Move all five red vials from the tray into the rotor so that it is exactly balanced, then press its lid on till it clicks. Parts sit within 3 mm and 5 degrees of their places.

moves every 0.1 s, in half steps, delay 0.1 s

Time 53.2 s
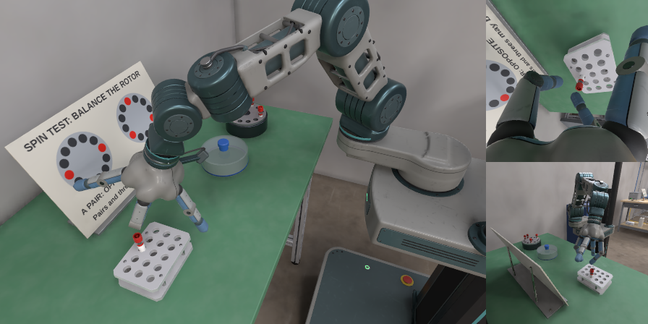C541 R444621352458591503493500400027t500477657i624500638m500523657r376500638e530543382

R492508482499496502500
R498502495
hold
hold
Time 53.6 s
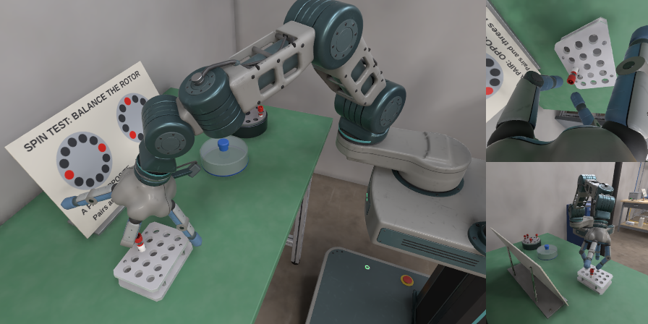C541 R442623348457590502495500400027t500477657i624500638m500523657r376500638e529544381

R502514501
R502528501
R502532501
R500528500
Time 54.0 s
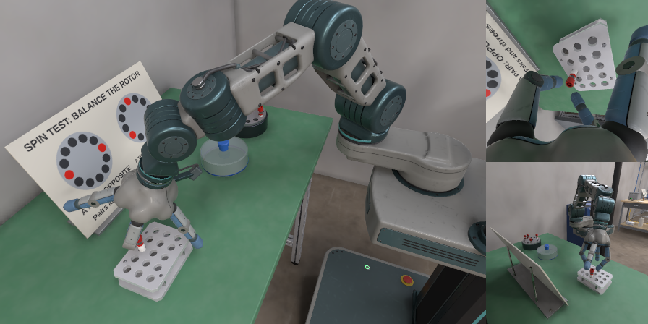C541 R442626348457590502495500400027t500477657i624500638m500523657r376500638e529545380

R502516501
hold
hold
hold
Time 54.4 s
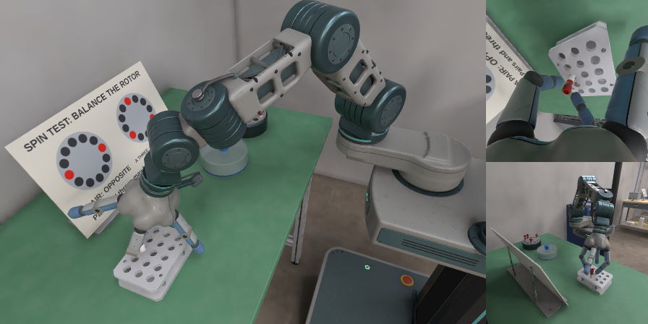C541 R443629348457590502495500400027t500477657i624500638m500523657r376500638e528546380

R500502500t500505500m500495500
hold
R500504500t500505500m500495500
Rt500505500m500495500
Rt500505500m500495500
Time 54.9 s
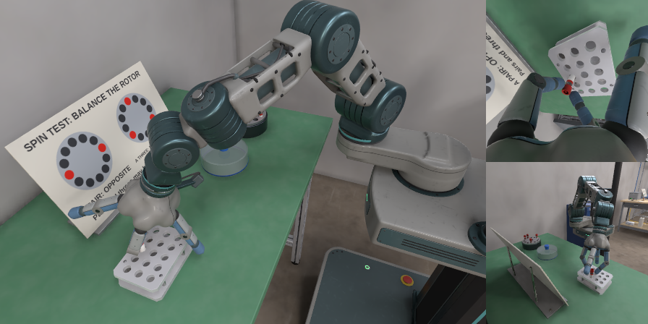C541 R442630348457590502495500400017t500482657i624500638m500518658r376500638e528546380

R499494502t500503500m500497500
R499478502t500503498i499500501m500493497r501500501
R499458502t500507495i496500503m500487492r504500504
R503440508t500510494i493500506m500482490r507500506
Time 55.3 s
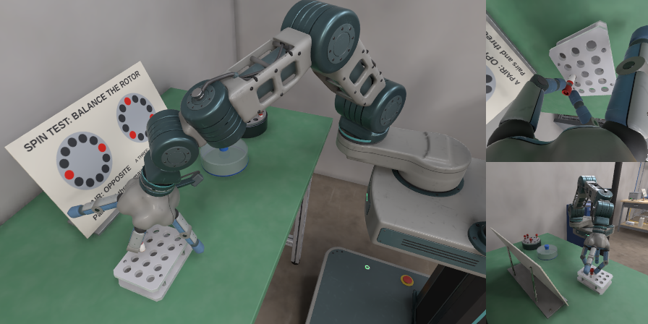C541 R442627348457590502495500400013t500484658i624500639m500517658r376500639e529544381

R511434520500502500500i493500506m500484491r507500506
R525444551500506500500t500511495i493500505r507500505e530474538
R536462582501508498500i493500505r507500505e542472560
R543476600501508498500i493500505r507500505e547470569
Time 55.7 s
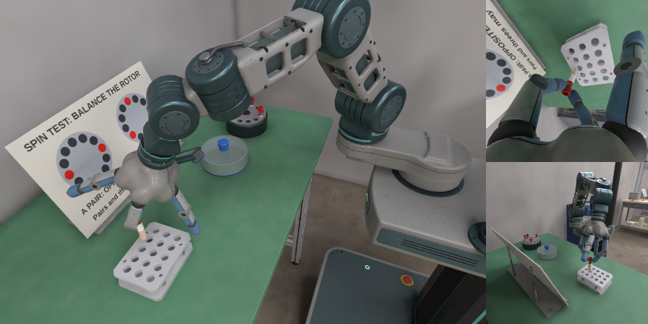C541 R446615355457590503492500400011t500485657i615500646m500515657r385500646e536539389

R545486601501508498500i493500505r507500505
R545492601500508500500i493500505r507500505
R545494602500510500500i493500504r507500504
R546496603501510498500
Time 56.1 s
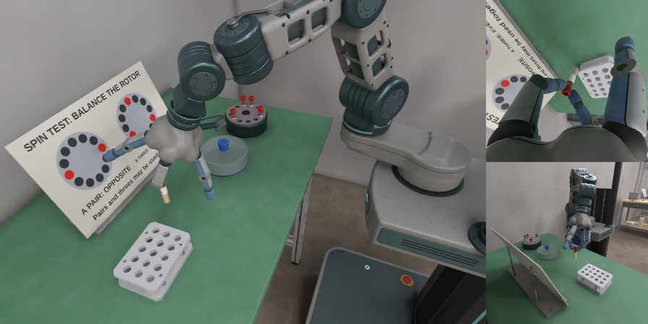C541 R455612377457590506486500401011t500485657i607500652m500515657r393500651e547532404

R545498601501510498500
R545500601501508498500i496500502r503500501
R546500603501508498500i496500502r504500502
R545500602501510498500
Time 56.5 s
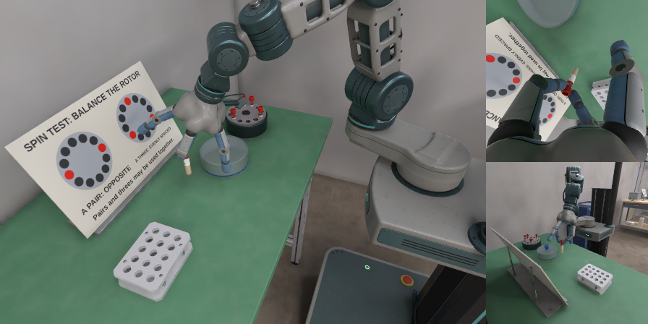C541 R465611399458590509480500402011t500485657i602500654m500515657r398500654e559529415

R545502601500510500500i497500501r504500502
R545504601500510500500
R545504602501510498500
R545504602499510497500
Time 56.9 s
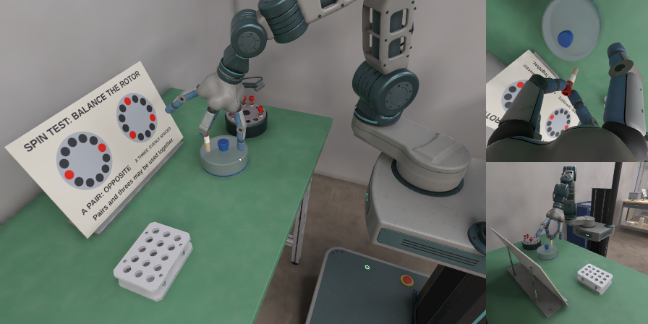C541 R475612421458590512473500404011t500485657i598500655m500515657r402500656e570527424

R545506601499508497500
R547508601500508500500
R545510601500510500500
R542510597500510500500
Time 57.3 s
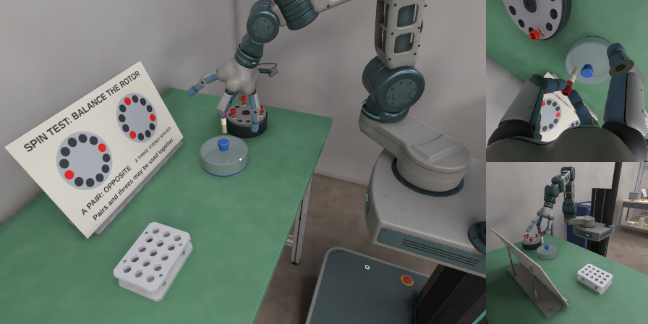C541 R485613443459590514466500406011t500485657i598500656m500515657r402500656e578527430

R539512589500508500500
R531514567500506500500e516504524
R519514542
R509508521
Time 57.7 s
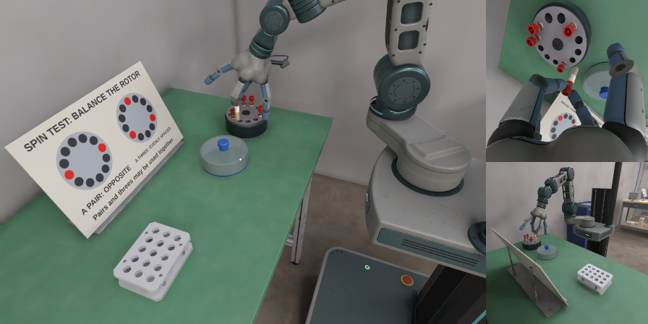C541 R492616460460590516462500408011t500485657i598500656m500515657r402500656e582527435

hold
R500500500
hold
R500502500
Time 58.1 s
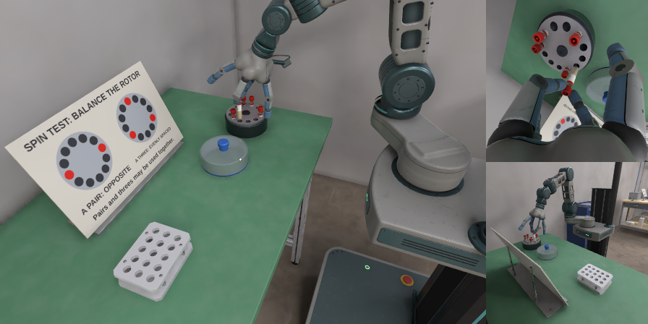C541 R493617461460590516461500408011t500485657i598500656m500515657r402500656e582527435

R499506502
R501510503
R501512503
R500510500
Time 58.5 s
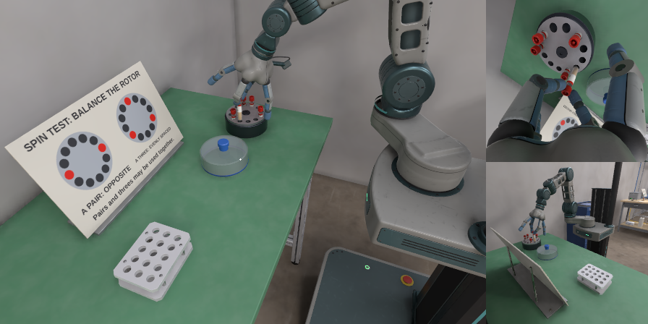C541 R493619462460590516461500408011t500485657i598500656m500515657r402500656e581527435

R500510500
R500510500
hold
R500502500
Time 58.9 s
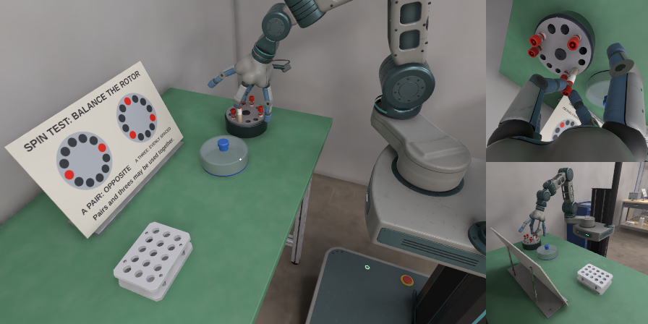C541 R493621462460590516461500408011t500485657i598500656m500515657r402500656e580528436

hold
hold
R500514500
R500530500
R500536500
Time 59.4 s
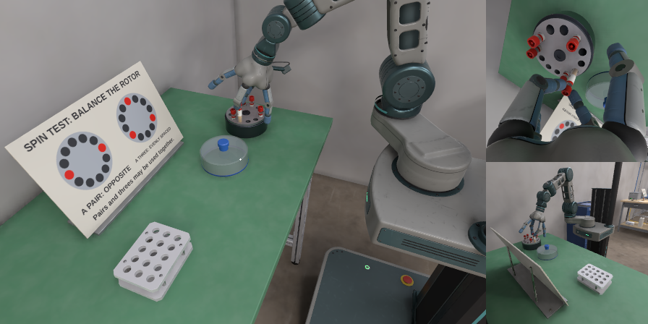C541 R493624462460590516461500408011t500485657i598500655m500515657r402500656e579528436

R500534500
R500530500
R500522500
hold
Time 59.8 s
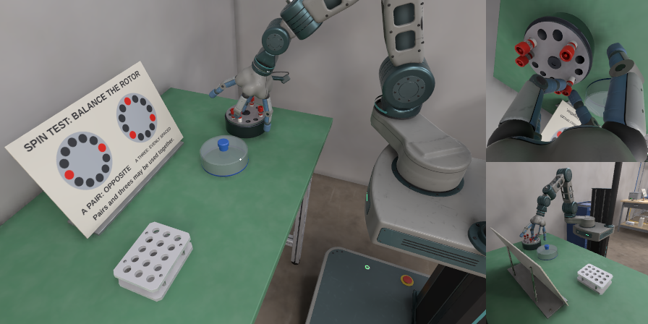C541 R493630462460590516461500408011t500485657i598500655m500515657r402500656e575529437

hold
hold
R500502500t500505497m500492496
Rt500499500m500501500
Rt500498500m500502500
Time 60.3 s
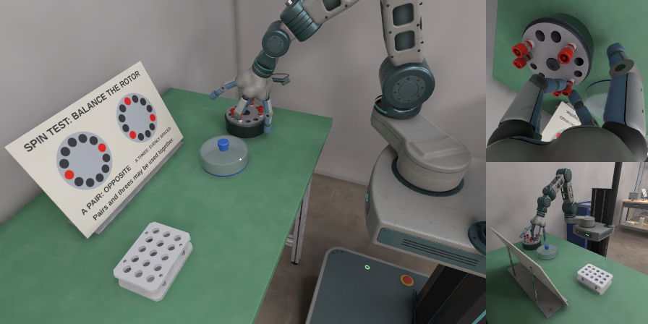C541 R493631462460590516461500408012t500484657i598500655m500516657r402500656e575529437

R500496500t500496500m500504500
R501480498t500494500i508500496m500506500r492500496
R497464492t500494500i517500490r485500491
R487460462i518500489r483500490
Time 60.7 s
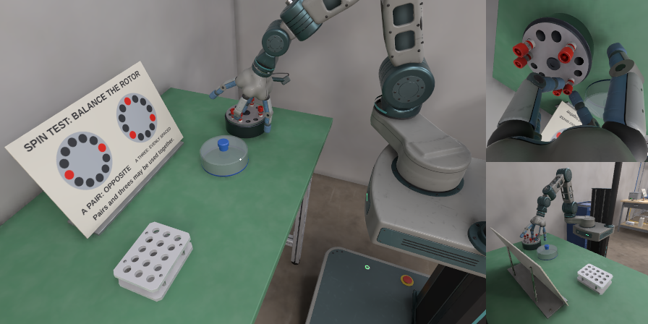C541 R493628462460590516461500408023t500479657i602500654m500521657r399500654e577528436

R475466429501500498500i516500489r484500489
R466482408i511500492m500501500r488500490
R465496401499500497500i507500494r492500493
R468508405i504500496
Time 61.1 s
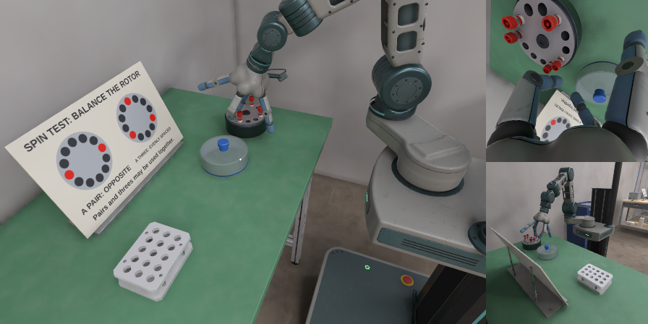C541 R488622446461591516461500408028t500476657i621500641m500523657r380500642e574527430

R470514414499500497500r497500497
R479520435
R486522460i501500499
R494514483
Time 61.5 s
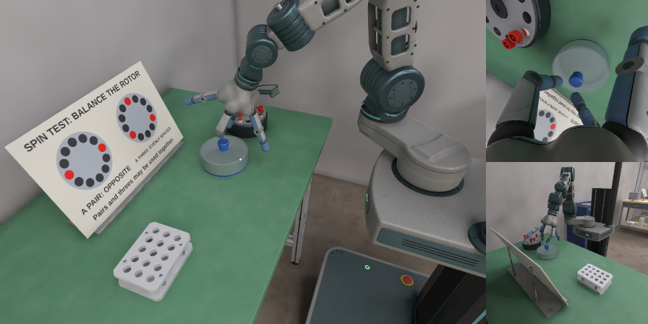C541 R482626430463591516461500408028t500476657i623500639m500523657r376500638e567528425

hold
hold
hold
R499506502t500491500m500509500
R501514503
